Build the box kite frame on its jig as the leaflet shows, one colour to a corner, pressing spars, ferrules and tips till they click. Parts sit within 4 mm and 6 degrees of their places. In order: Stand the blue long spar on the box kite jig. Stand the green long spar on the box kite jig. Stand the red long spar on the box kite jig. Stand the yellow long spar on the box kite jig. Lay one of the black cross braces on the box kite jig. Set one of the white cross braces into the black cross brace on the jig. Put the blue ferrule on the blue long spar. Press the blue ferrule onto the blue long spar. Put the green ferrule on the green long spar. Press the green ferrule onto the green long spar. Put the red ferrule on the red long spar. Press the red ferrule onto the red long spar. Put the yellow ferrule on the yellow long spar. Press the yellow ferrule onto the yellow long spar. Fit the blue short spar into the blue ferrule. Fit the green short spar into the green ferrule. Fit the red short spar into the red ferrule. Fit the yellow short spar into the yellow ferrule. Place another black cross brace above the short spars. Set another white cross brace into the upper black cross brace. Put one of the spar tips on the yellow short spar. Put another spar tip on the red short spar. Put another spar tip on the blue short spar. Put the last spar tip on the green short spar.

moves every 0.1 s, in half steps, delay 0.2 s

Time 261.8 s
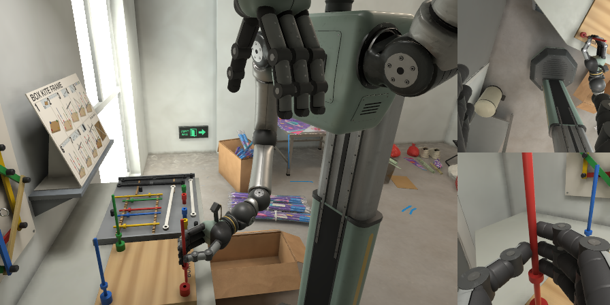C522 R475631397434501425425500566001t500490644i523510646m500509647r477509646e538594517 L512516343501600500453500588126t500576645i523426647m500426647r477426647e588440339

R500506500
R500504502
hold
hold
hold
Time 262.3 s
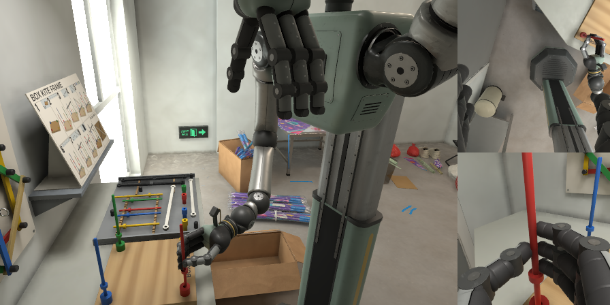C522 R474633396434501425425500566001t500490644i523510647m500509647r477509646e538594516 L512516343501600500453500588126t500576645i523426647m500426647r477426647e588440339

R502514502t500523487i500485493m500484493r500486494
R503526504t500524486m500484492e494504489
R505536505i500484492
R505542505t500525485i500485493m500485493
R505548507506498497500
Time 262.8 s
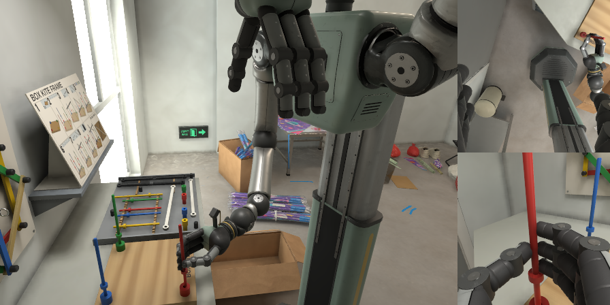C522 R474633396434498425425500566001t500491644i523510646m500509646r477509646e537595514 L512516344501600500453500588126t500576645i523426647m500426647r477426647e588440339

R507550507
R510544508
R512536508
R512530508
R510526508
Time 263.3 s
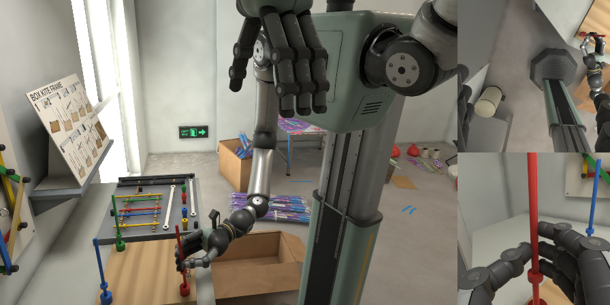C522 R473634396434498425425499566000t500491644i523511647m500509647r477508646e537595513 L512516344501600500453500588126t500576645i523426647m500426647r477426647e587440339

R510526508
hold
hold
hold
R507532507t500528483i500482492m500483492r500485493
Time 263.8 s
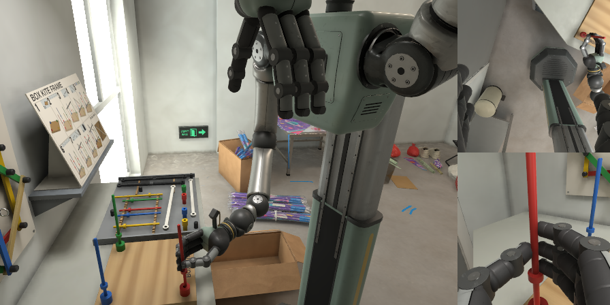C522 R474633396434499425425499566000t500491644i523510647m500509647r477508646e537595514 L512516343501600500453500588126t500576645i523426647m500426647r477426647e587440339

R507540507t500530480i500481491m500482491r500483492
R508552509
R510562508m500481491
R514564510
R516560511i500479490
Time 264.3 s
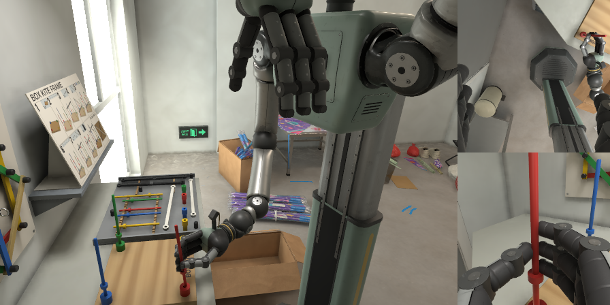C522 R473634395434496425425499566000t500492644i523512648m500510647r477508645e537595512 L513516344500600500453500588126t500576645i523426647m500426647r477426647e587440339

R496502499500500500500
hold
hold
hold
Rt500518487i500496498m500478490r500496499
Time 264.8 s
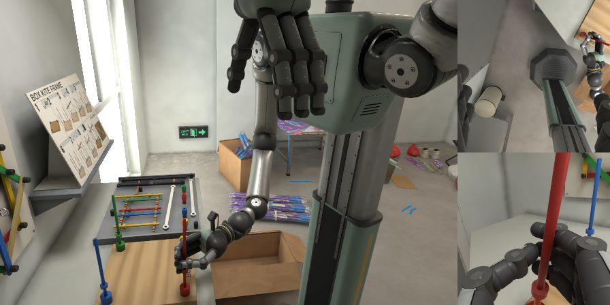C522 R472635395434497425425499566000t500502638i523496640m500511647r477495640e537595512 L511517343501600500453500588126t500576645i523426647m500426647r477426647e588441339

Rt500513491i500500501m500479491r500500501
Rt500500499i500510505m500489495r500510504
Rt500483506i500522507m500502498r500521506
Rt500476507i500524506m500507499r500524506
R500500502t500479506
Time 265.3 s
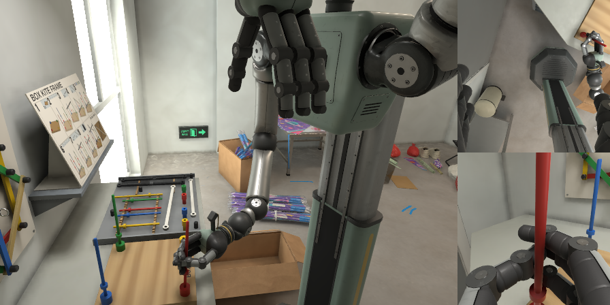C522 R472634395434496425425499566000t500497640i523506644m500512646r477506644e537595512 L512516343501600500453500588126t500576645i523426647m500426647r477426647e588440339

hold
hold
hold
R500500502498500500500i500501500
R500500502494500499500
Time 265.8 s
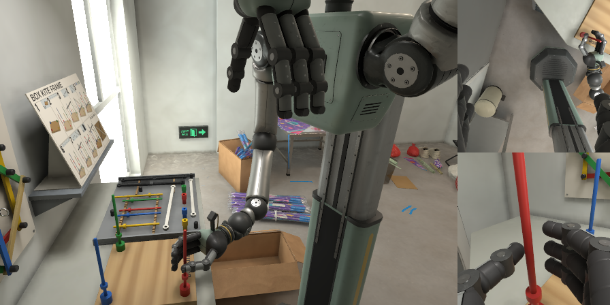C522 R472634395434496425425499566021t500480645i523518646m500519647r477519646e537595512 L512516343501600500453500588126t500576645i523426647m500426647r477426647e588440339

R499502504490500500500
R501504506486500500500
R504504511486500500500
R509502517488500500500
R513502518490500500500
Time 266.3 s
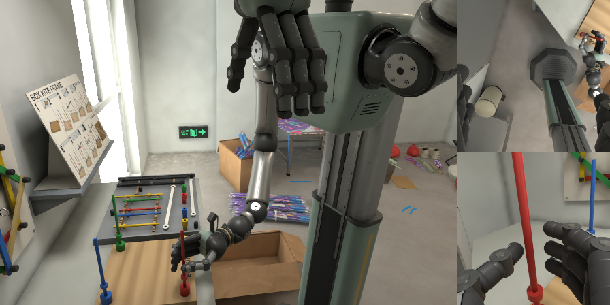C522 R472635396434489426425505566021t500480645i523519646m500519647r477519646e538596509 L512516343501600500453500588126t500576645i523426647m500426647r477426647e588440339

R516502520
R513500518
R508500511
R503500506
hold
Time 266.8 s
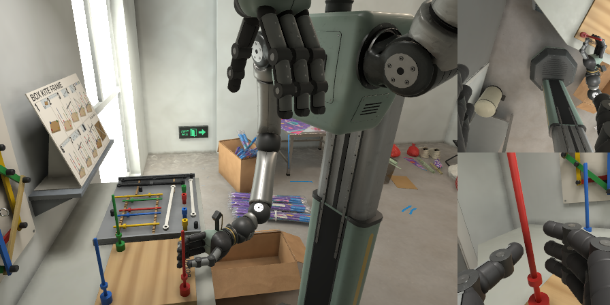C522 R475635400434486426425508566021t500480645i523519646m500519647r477519646e541595511 L512516343501600500453500588126t500576645i523426647m500426647r477426647e588440339

hold
R502498502
hold
hold
hold
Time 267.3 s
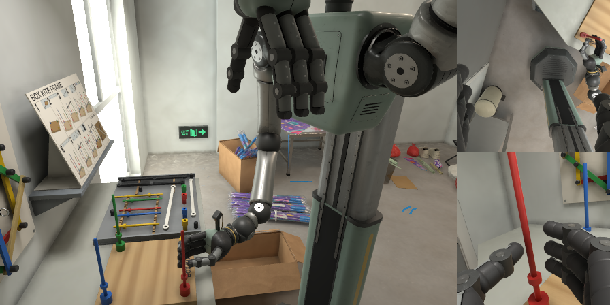C522 R475635400434486426425508566021t500480645i523519646m500519647r477519646e541595511 L512516343501600500453500588126t500576645i523426647m500426647r477426647e588440339

hold
hold
hold
R500502498508498501500
R499506492516498499500
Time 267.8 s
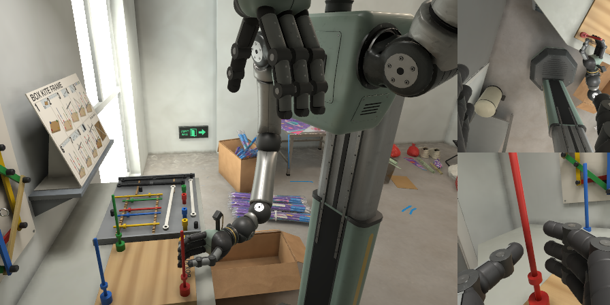C522 R475635400434486426425508566021t500480645i523519646m500519647r477519646e541595511 L512516343501600500453500588126t500576645i523426647m500426647r477426647e588440339

R499506492516500499500
R501506494512500500500
R501502496506500501500
hold
hold
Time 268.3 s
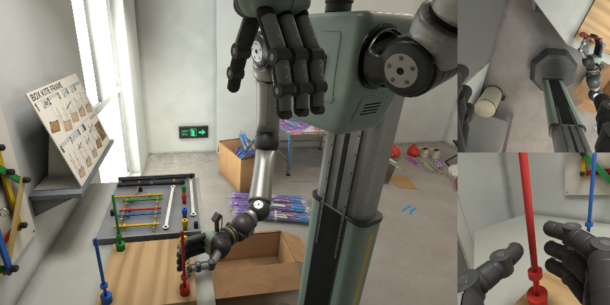C522 R475637398434495425425501566021t500480645i523519646m500519647r477519646e539595513 L512516343501600500453500588126t500576645i523426647m500426647r477426647e588440339

hold
Rt500503500i500497500m500497500r500497500
Rt500505500i500496500m500495500r500495500
Ri500496500m500495500
Rt500505500i500495500m500495500r500495500
Rt500505500i500495500m500495500r500495500
Rt500505500i500495500m500495500r500495500
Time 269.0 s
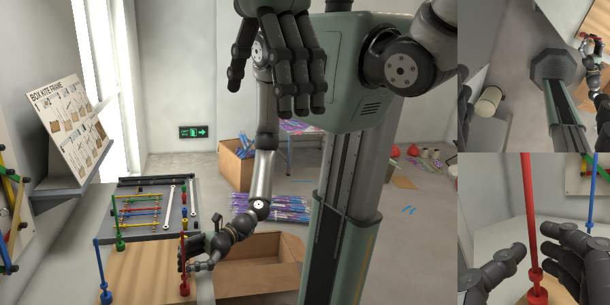C522 R475637398434495425425501566010t500485645i523514646m500513647r477513647e539595513 L512516343501600500453500588126t500576645i523426647m500426647r477426647e588440339

Rt500505500i500495500m500495500r500495500
Rt500505500i500495500m500495500r500495500
Rt500499500i500495500m500499500r500499500
Rt500501499i500497500m500498499r500498499
Rt500512495i500496498m500493497r500494497
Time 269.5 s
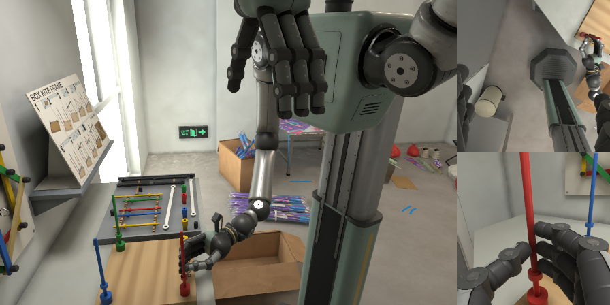C522 R475637398434495425425501566004t500488646i523508647m500509648r477509647e539595513 L512516343501600500453500588126t500576645i523426647m500426647r477426647e588440339

Rt500523489i500492496m500488495r500489495
Rt500529483i500487493m500485493r500485493
Rt500525485i500488494
Rt500517490i500495498m500487494r500490496
Rt500513493i500501501m500488495r500492497
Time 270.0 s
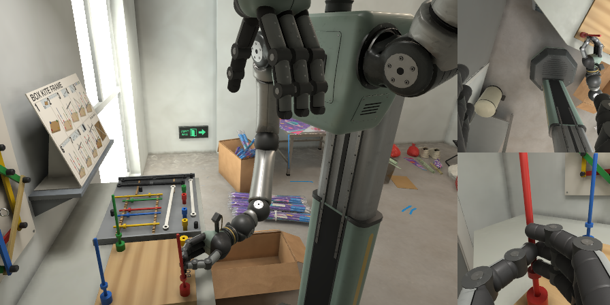C522 R475637398434495425425500566000t500497642i523497641m500508647r477505645e539595513 L512516343501600500453500588126t500576645i523426647m500426647r477426647e588440339

R500500500t500509495i500504502m500489496r500494498
Rt500506498i500505503m500491497r500497499
Rt500502500i500506503m500494498r500499500
R500498502t500499500i500506502m500495498r500501500
hold
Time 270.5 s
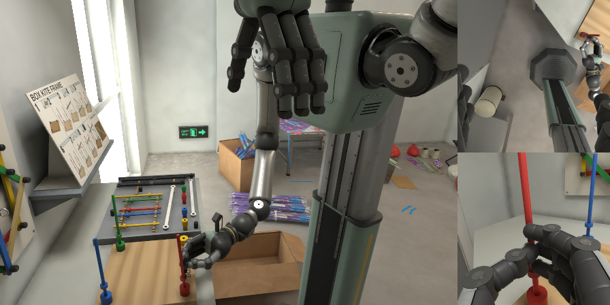C522 R475637398434495425425500566000t500496643i523501644m500509647r477504645e539595513 L512516343501600500453500588126t500576645i523426647m500426647r477426647e588440339

Rt500501499i500502501m500494498r500500501
Rt500503499r500499500
Rt500504499i500499500
hold
Rt500500499i500502500m500498499r500503501
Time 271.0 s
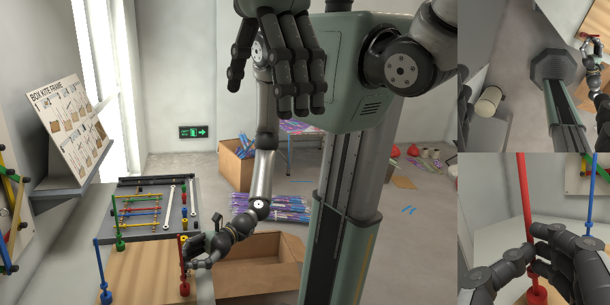C522 R475637398434495425425501566000t500494643i523505646m500508647r477503645e539595513 L512516343501600500453500588126t500576645i523426647m500426647r477426647e588440339

Rt500492501i500508501m500504499r500509501
Rt500488501i500512501m500508499r500513501
Rm500508500r500512501
Rr500506501
hold
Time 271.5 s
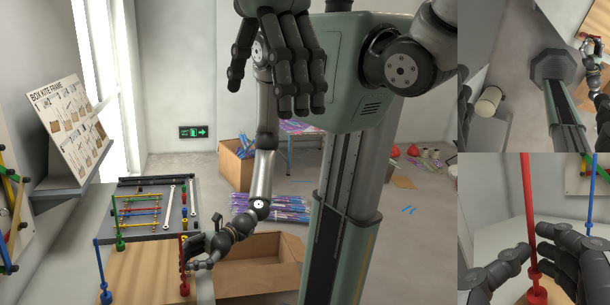C522 R475637398434495425425501566011t500485644i523514646m500514646r477514646e539595513 L512516343501600500453500588126t500576645i523426647m500426647r477426647e588440339

hold
hold
hold
hold
R500500500502500500500
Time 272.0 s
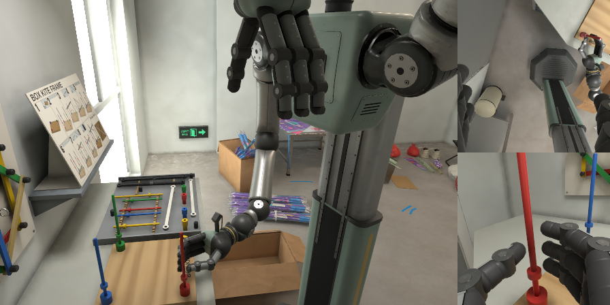C522 R475637398434495425425501566016t500482645i523516646m500516647r477516647e539595513 L512516343501600500453500588126t500576645i523426647m500426647r477426647e588440339

R497500496504500497500
R497498492506500497500
R494496491509500494500
R495496493509498494500
R497496494507498495500
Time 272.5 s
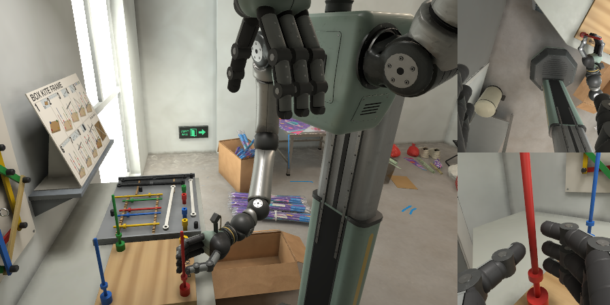C522 R474637396434500425425500566016t500482645i523516646m500516647r477516647e538595513 L512516343501600500453500588126t500576645i523426647m500426647r477426647e588440339

R500498498506500497500
hold
hold
hold
hold
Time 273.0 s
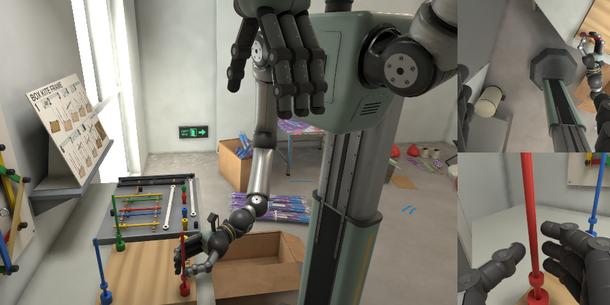C522 R473637395435505425424499565016t500482645i523516646m500516647r477516647e538595514 L512516343501600500453500588126t500576645i523426647m500426647r477426647e588440339

hold
hold
hold
hold
R503498508496500501500
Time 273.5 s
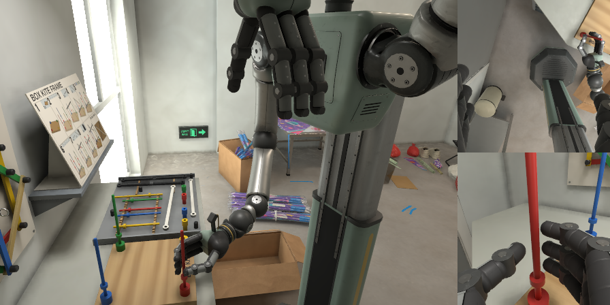C522 R473637395435505424424499565016t500482645i523516646m500516647r477516647e538595514 L512516343501600500453500588126t500576645i523426647m500426647r477426647e588440339

R506498511492500503500
R506500511494502503500
R503500508496502503500
hold
R500498502498500500500
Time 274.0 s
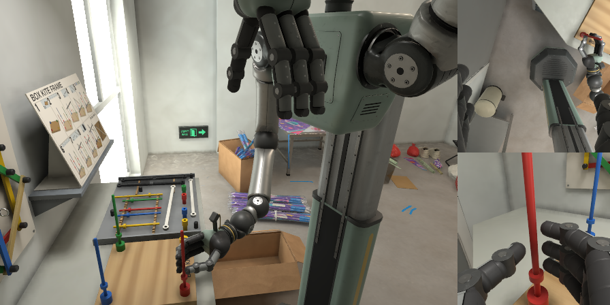C522 R474637397434501425425500566016t500482645i523516646m500516647r477516647e539595514 L512516343501600500453500588126t500576645i523426647m500426647r477426647e588440339

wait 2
Rt500503500i500497500m500497500r500496500
Rt500504500i500496500m500495500r500494500
Rt500504500i500496500m500495500
Rt500504500i500495500m500495500r500494499
Rt500504500i500495500m500495500r500494499
